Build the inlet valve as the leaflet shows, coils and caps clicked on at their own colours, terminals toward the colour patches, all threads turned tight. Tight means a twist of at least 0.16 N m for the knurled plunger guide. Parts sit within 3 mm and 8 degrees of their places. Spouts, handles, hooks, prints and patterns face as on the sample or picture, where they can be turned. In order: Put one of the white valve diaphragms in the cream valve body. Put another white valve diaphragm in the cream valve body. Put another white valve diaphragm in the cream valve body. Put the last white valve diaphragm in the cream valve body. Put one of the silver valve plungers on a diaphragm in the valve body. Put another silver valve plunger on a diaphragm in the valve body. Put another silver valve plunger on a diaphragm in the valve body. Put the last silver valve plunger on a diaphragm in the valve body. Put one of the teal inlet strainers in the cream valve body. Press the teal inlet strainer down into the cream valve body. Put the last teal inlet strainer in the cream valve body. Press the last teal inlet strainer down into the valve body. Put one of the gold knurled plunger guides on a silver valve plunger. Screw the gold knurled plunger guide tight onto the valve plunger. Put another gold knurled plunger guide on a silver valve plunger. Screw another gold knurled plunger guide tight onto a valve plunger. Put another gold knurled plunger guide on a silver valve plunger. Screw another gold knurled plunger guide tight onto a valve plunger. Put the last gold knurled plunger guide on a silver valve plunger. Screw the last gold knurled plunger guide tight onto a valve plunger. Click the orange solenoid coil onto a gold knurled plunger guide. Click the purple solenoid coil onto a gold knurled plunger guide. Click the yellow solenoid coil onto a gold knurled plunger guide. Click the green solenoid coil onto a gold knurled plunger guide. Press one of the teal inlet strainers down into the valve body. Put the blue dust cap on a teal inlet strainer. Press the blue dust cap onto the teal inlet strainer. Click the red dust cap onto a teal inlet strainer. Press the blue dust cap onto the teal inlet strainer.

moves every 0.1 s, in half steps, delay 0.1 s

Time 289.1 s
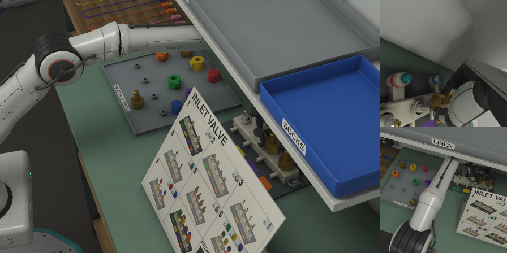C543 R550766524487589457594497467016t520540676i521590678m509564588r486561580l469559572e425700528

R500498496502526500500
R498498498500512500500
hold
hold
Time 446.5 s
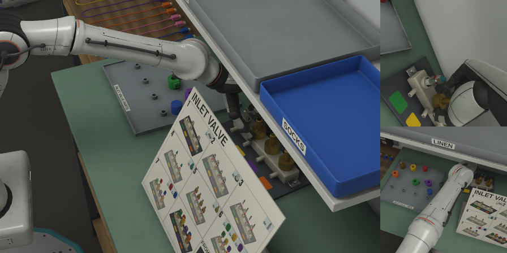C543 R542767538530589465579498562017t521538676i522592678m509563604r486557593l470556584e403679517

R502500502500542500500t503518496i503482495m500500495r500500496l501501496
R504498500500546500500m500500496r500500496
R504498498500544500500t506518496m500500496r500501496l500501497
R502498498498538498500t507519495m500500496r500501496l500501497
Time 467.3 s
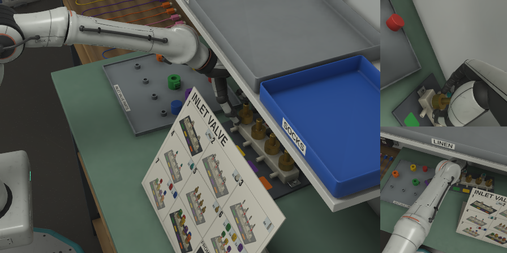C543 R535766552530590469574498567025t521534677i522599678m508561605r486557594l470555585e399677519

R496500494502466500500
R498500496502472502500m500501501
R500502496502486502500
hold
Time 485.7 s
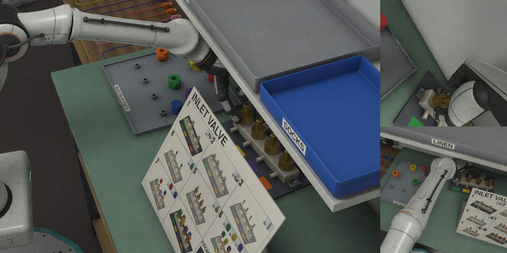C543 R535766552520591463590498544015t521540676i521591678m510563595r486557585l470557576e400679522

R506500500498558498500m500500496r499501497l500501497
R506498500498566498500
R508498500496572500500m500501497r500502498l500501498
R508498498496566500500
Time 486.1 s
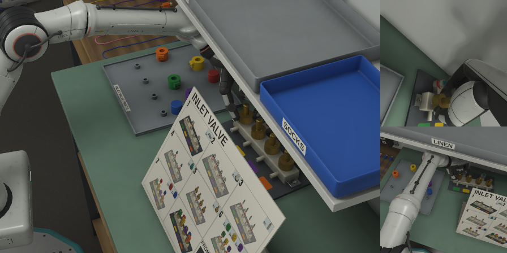C543 R535766552502591458600497499015t521540676i521590678m510563590r486558581l469559573e407685530

R506498498496560500500
R504498496498556500500i503483495r499502499
R504498496498548500500
R504498498498540502500
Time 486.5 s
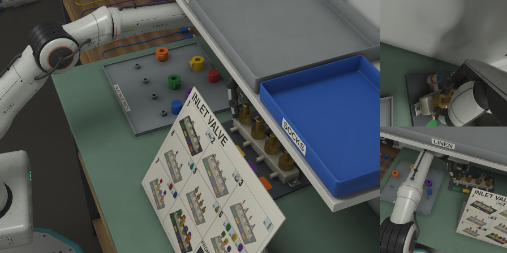C543 R536766552484591462589497455016t520539676i522590678m510564589r486560579l469559572e420700539

R500498498498528502500
hold
hold
hold
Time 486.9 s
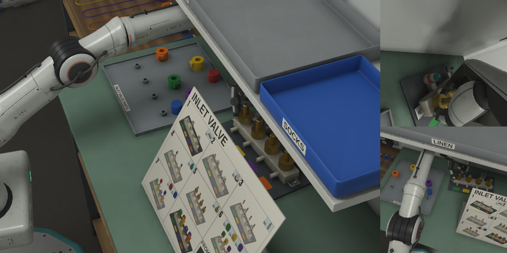C543 R536766552478591464581497441016t520539676i522590678m510564589r485561579l469559572e429714544

Rt503513497i501490497
Rt501504499i500496499
R498498500500488500500t500499500i500501500
R496498500500474500500
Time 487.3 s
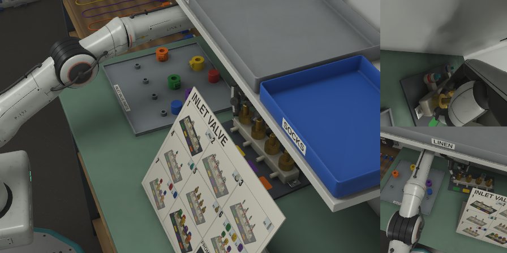C543 R536766552478590463581497442017t520538676i522591678m510564589r485561579l469559572e429715544

R494498500500462500500t500499500i500501500
R494498498502452500500t499498500i500502500
R494498498502448500500t500496500i500506500m500499503r500499502l500499502
R492498498502442498500t501496500m500499508
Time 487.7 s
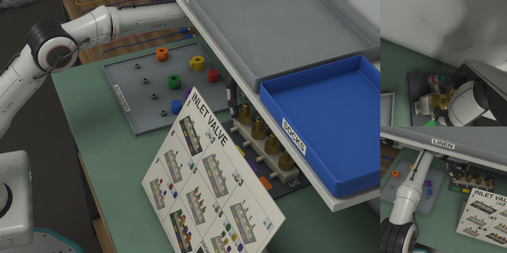C543 R536766552489590457595498470022t520535676i522593678m510564589r485561579l469559572e420699539

R490500500504434498500m499497510r500497508l500499506
R488498499504428500500t501501500m499499510r500498506l502496506
R490496496504432500500m499500507l501498507
R492498496504440500500m500501505r500500503l501499506
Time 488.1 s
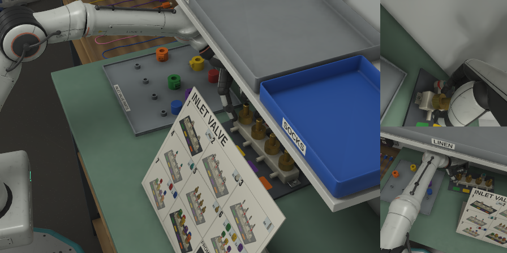C543 R535766552510590457598499519025t521533676i522598678m509561601r486558587l469556579e407684530

R492498494504446500500i499500500r500500503
R494498494506454500500m500501503r500500503
R496500494504462500500r500500503l501500501
R498500494504468500500r500500503
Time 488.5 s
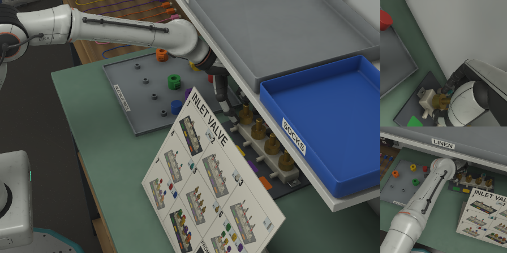C543 R535766552525590465584498555025t521534676i521599678m509562604r486558591l469555584e400678522

R498500494504470502500m500500502
R496500494502468502500r500499502
R496502494502468500500
R496502494502468500500
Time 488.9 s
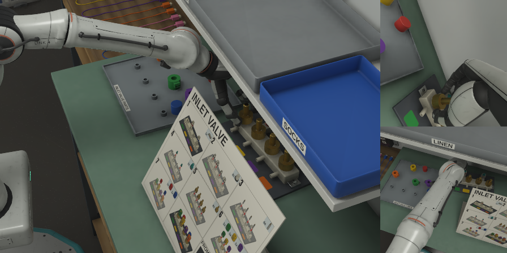C543 R535766553532590472568498573025t521534676i521599678m509562606r486557594l470555584e399677518

R498502494502470502500
R500502494502482502500
R500502496
Rm499500501
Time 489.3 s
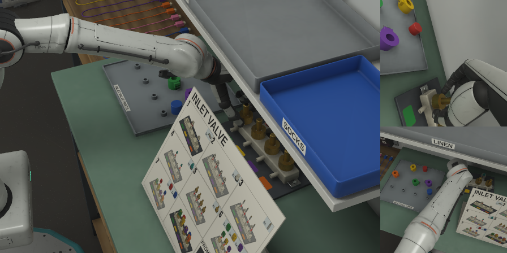C543 R535766552537590478555498584025t521534676i521599678m509562606r486557594l470555584e400677516

hold
Rt500503500i500496500
R498502496500498500500t500504500i500495500m501500500
Rt500504500i500494500
R498502496502498500500t500504500i500494500
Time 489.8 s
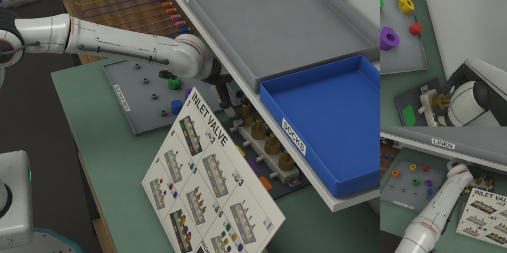C543 R535766552537590478554498584020t521537676i522595678m509562605r486557594l470555584e400678516

R498502496502500502500i500494500m499500500
R500502498500514502500t500499500i500499500
R500502500500528500500t501506499i501492498m500500498r500501498l500500499
R500502500500534500500t501513497i502485496m500500495r500500496l500500496
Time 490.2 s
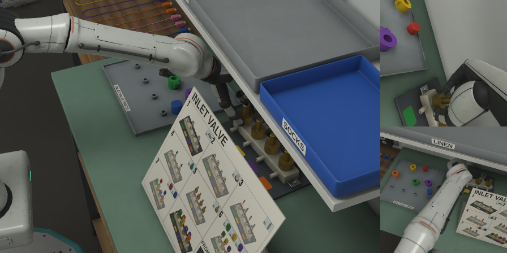C543 R535766552535591477560498580017t521538677i522592679m509562605r486557594l470555584e400678516

R500502500500534500500t502518495i503481494r500500496l501501496
R500502502498532500500m500500495r500500496l501501496
R500502502498532500500t502518495i503480494m500500496r500500496l501501496
R500500500498534500500m500500496r500501496
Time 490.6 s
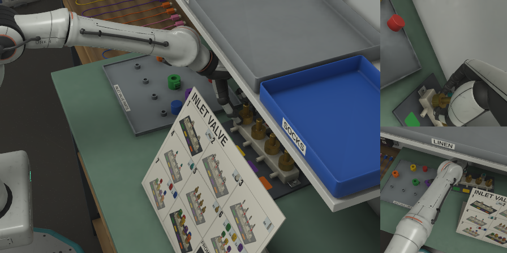C543 R535766552527591468580498560015t521540676i522591678m509562598r486557588l470557578e399678520

R500500500498536500500m500500496r500501496l500501497
R502502502498544500500m500500496r500501496l500501497
R504500500498554498500m500500496r500501496l500501497
R504500500498560498500m500500496r500501497l500501497
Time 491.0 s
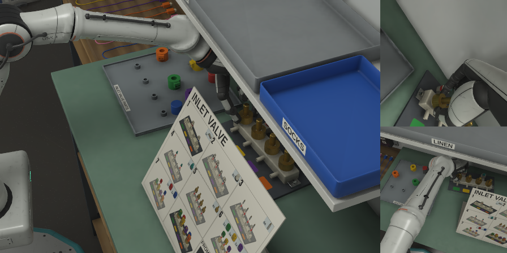C543 R535766552517591462593498537015t521540676i522591678m509562593r486558583l470558575e401679523

R506500500498566500500
R506500500496570500500m500502498r499502498l500501499
R506500500496568500500
R506500498496562500500
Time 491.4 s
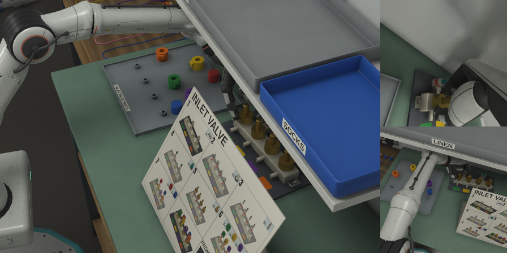C543 R535766552497591458599497487016t521540676i522590678m509564590r486560580l469559572e410688532

R506500498496556500500
R504500498498550500500
R502500496498540500500
R502500498498530502500t505520496i502482495r500501499
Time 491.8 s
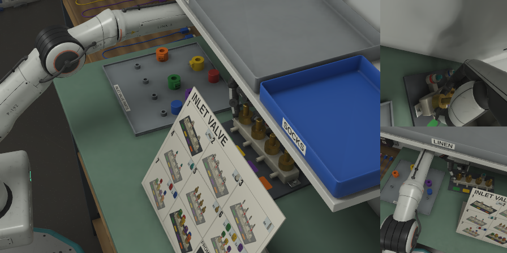C543 R536766552482591463586497449016t520539676i522590678m509564589r486560580l469559572e423704541

R500500498498516502500
hold
hold
hold
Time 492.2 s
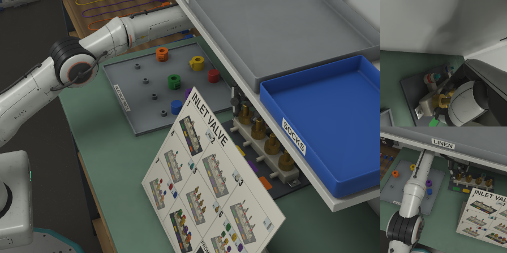C543 R536766552477591464581497441016t520539677i521590678m509564589r486561579l469559572e429715544

Rt503511497i502490497
Rt500501500i500499500
R498500498500488500500t500499500i500501500
R496500500500472500500t500499500i500501500
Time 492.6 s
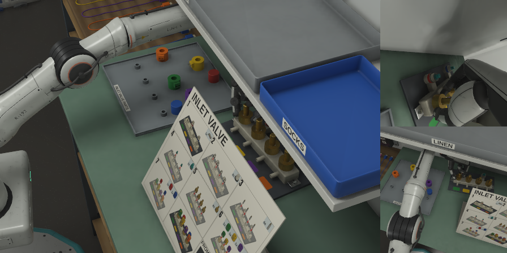C543 R536766552477590464581497442018t520538677i522591678m509564589r486561579l469559572e429715544

R494498500500462500500t500499500i500502500
R494498500502454500500t500498500i500502500
R494496498502448498500t501494500i500507500m500500503r500498503l500499502
R492496498502442498500m500498509r500497509l500499505
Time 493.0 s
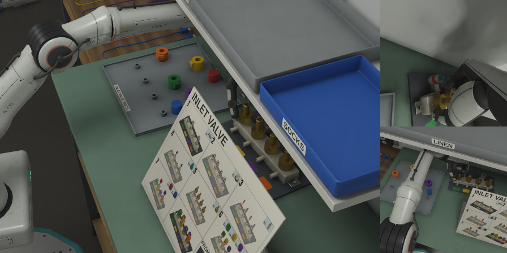C543 R536767552488590458595498469022t520535677i522594678m509564590r486560580l469559572e420700539

R488498499504434498500i500504500m500499506r500499507l501498505
R488498499504430498500t501502500m500497507r500499504l501498507
R490496496504432500500t500503500m500498506r500500503
R492496496504438500500l500500502
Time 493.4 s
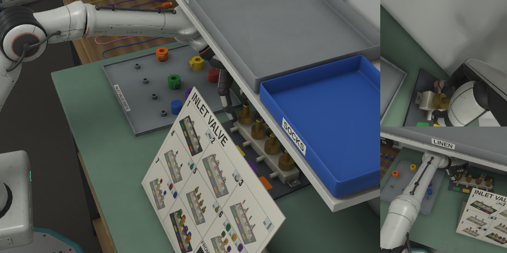C543 R535767552510590457598498518026t521533677i522599679m509561599r486558588l469556580e407684530

R492496494504444500500m500500503r500500503l501500502
R494498494504454500500m499501504r500500503l501500502
R496498496504464500500m499501504r500500503
R496498496504468500500m499502504r500500502l500499502
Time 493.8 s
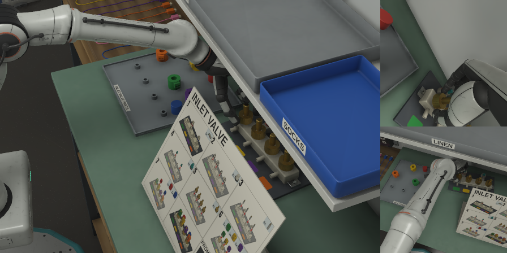C543 R535767552525590464584499554025t521534677i522600679m509560603r486558592l470556583e400678522

R498500494504468502500m500502504r500499502
R498500494502468502500
R498500494502468502500
R496502494502466502500
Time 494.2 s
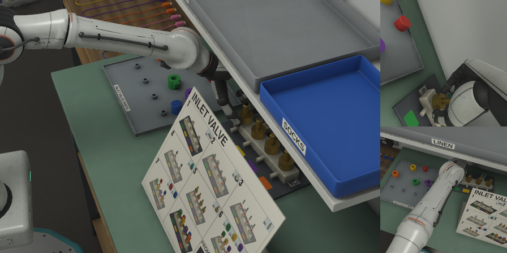C543 R535766552532590472568499573025t521534677i522600679m509562606r486557594l469555585e399677518

R498502494502470500500
R498502496502484500500
hold
R498502498502500502500
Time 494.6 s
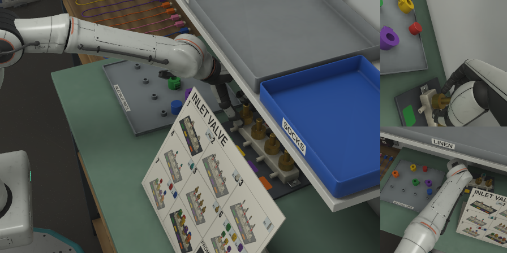C543 R535766552537590478555498584026t521534677i522600679m509562606r486557594l469555585e400677516

hold
hold
R498502498500498500500t500504500i499495500m500500501
Rt500506500i499493500m500499500
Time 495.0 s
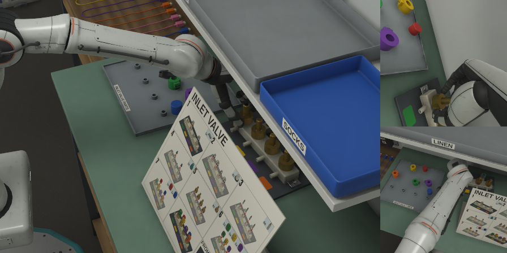C543 R535766552536591479555498584025t521534677i522600679m509562606r486557594l469555585e400678516

R498502496500498500500t500506500i500493500
Rt500501500i501492500
R498502498500512502500i501492499
R500504500500528502500t500505498i500494498m500500499
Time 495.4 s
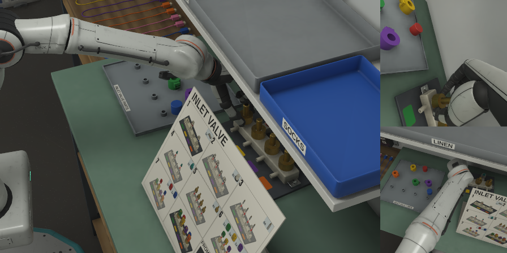C543 R535766552536591479555498584017t521538677i522592679m509562606r486557594l469555585e400678516

R500504500500534500500t501513497i501488496m500500496r500501497l501501497
R500502500500532498500t502520495i503482494m500500495r500500496l501501496
R500500500500532498500t502521495i503481494r500500496
R500500500498532500500m500500495r500500496l501501496
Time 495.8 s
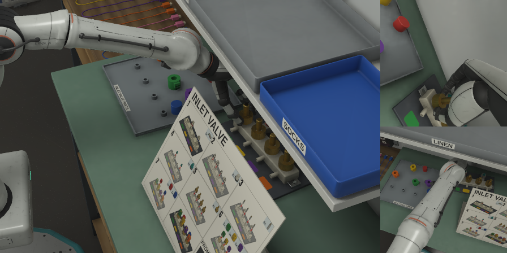C543 R535767552530591471573498568015t521540676i522590678m509562601r486557591l470556581e399677518

R500500500498532500500m500500496r500500496
R500500500498536500500m500500496r500501496l501501497
R502502500498544500500t503519495m500500496r500501496l500501497
R504500500498552498500
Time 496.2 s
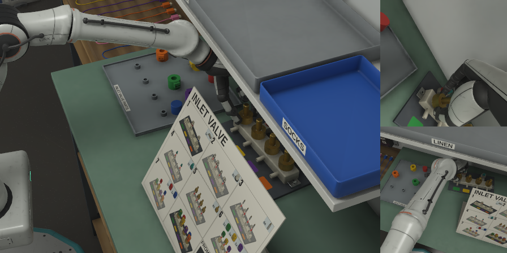C543 R535766552521591464589498546014t521541677i522591678m509562596r486558586l470558577e400678522

R504500500498558498500m500500496r499501496l500501497
R506500500498566498500
R506500500496572500500m500501497r499501497l500501497
R506500500496568500500
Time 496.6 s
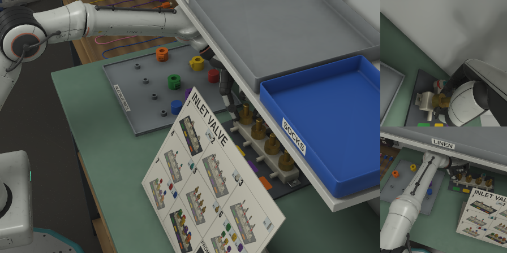C543 R535766552503591459600497502015t521540677i522590678m509562591r486558581l470559574e407684529

R506500498496562500500m500502498r500502498
R506498496498556500500
R504500498498550500500
R504500498496542500500
